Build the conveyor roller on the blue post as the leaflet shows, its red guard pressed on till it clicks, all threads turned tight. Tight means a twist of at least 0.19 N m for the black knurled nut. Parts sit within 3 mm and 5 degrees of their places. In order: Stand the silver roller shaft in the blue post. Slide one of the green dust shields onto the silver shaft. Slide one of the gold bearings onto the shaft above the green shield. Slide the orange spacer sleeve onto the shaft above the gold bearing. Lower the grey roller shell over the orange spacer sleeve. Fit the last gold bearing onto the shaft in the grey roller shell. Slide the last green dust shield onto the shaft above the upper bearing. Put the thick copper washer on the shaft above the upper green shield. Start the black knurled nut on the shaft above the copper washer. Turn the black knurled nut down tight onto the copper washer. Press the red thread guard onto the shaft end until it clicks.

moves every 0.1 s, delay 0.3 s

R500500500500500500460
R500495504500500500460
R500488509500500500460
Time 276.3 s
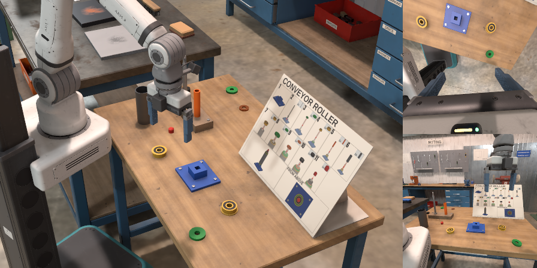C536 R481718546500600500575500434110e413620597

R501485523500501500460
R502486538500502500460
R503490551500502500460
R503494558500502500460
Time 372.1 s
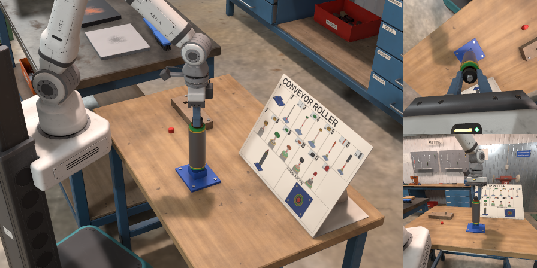C536 R497737584500600500500500600031e425623603

hold
R500498500
hold
hold
R500498500500500500510
R500498500500500500508
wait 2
R500501500500488500500
R500500500500466500500
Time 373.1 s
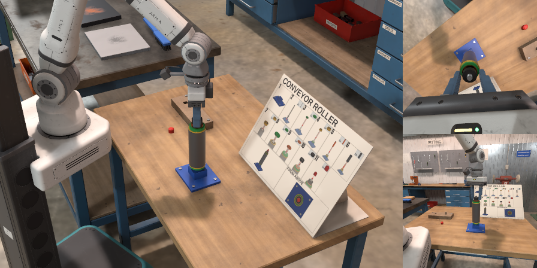C536 R497736584500600500500500600039e425623603

R500500500500451500500
R500500500500446500500
R499500500500445500500
R500500500501445500500
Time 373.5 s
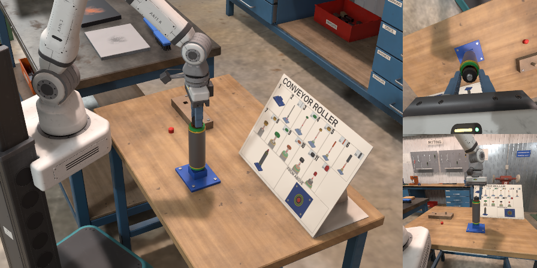C536 R497736584500600500458500591039e425623603

R500500500501445500500
R500500500500445500500
R500500500500445500500
R500499500500445500500
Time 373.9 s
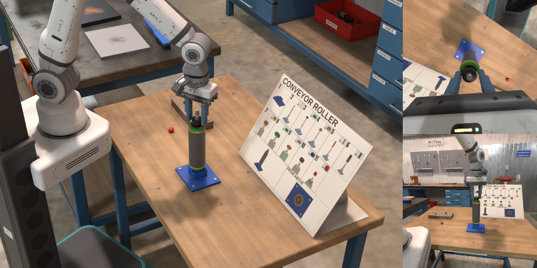C536 R497736584500600500405500531039e425623603

R500500500500445500500
R500500500500445500500
R500500500500445500500
R500500500500445500500
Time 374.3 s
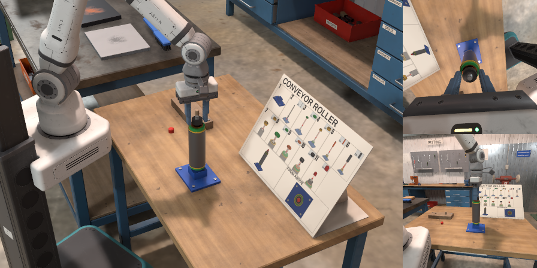C536 R497736584500600500413500451039e425623603

R500500500500445500500
R500499500500445500500
R500499500500446500500
R500500500500446500500
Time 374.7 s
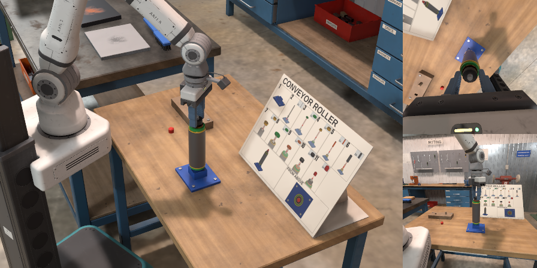C536 R497736585500600500478500403039e425623603

R500500500500445500500
R500500500500445501500
R500500500500445500500
R500500500501445500500
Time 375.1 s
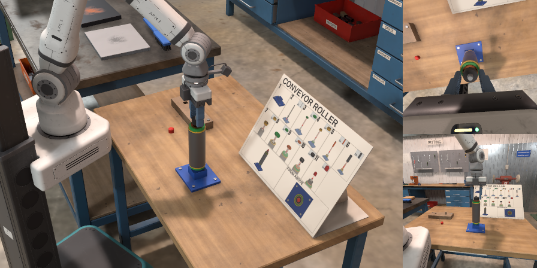C536 R497736585500600500556500417039e425623603

R499500500500445500500
R500500500500445500500
R500500500500445500500
R500500500500445500500
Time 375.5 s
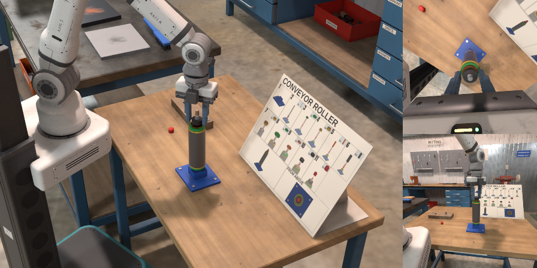C536 R497736584500600500600500496039e425623603

R500499500501445500500
R500499500501445500500
R500500500500458500500
R500500500500480500500
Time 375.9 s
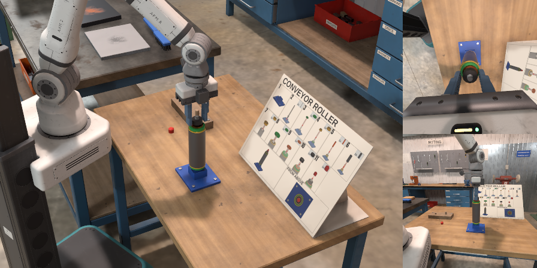C536 R497736585500600500571500571039e425623603

hold
R500500500
hold
hold
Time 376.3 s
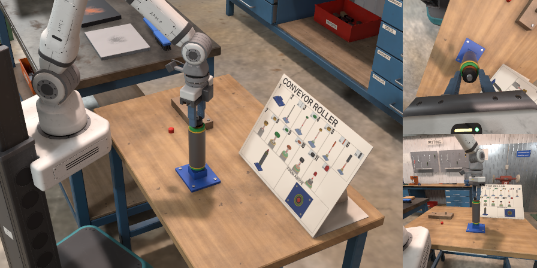C536 R497736584500600500548500588039e425623603

hold
R500501500
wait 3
R500499500500500500462
hold
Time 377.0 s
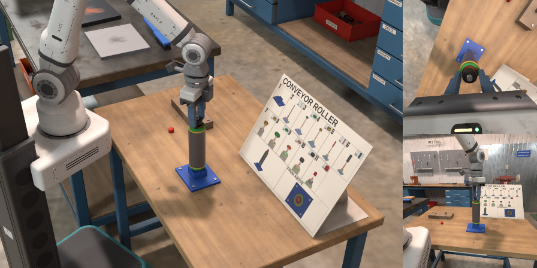C536 R497737585499600500549500587039e426623603

R500500500
hold
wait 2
R500500500500512500500
R500500500500534500500
